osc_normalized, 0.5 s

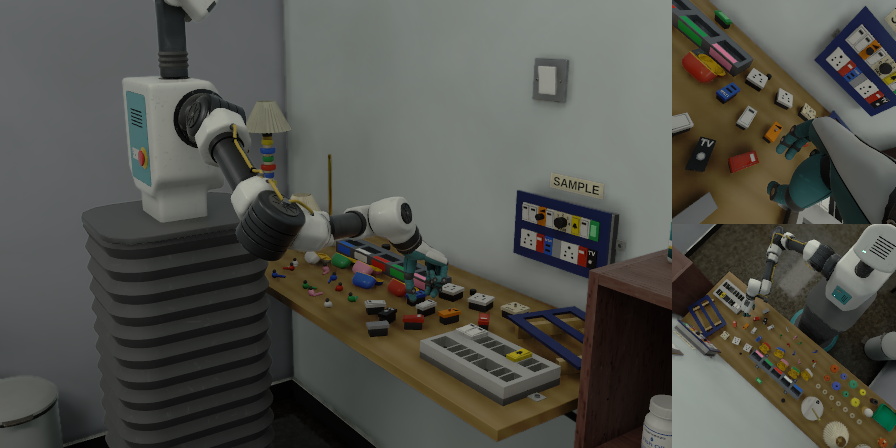R 386 -395 98, 0 0 -100, 100 10 -1, 37, tips 15 21 125, 24 73 126, 6 73 125, -10 40 66, -22 39 59. Base. Camera -558 -1602 682, 50 83 -27, 86 -52 -1

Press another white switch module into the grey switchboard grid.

[-0.062, 0.482, -0.006, -0.004, -0.011, 0.854, 0.23, 0.000, 0.000, 0.000, 0.000, 0.000, 0.000, 0.000, 0.000, 0.000, 0.000, 0.000, 0.000, 0.000, 0.000, 0.000, 0.000, 0.000, 0.000]
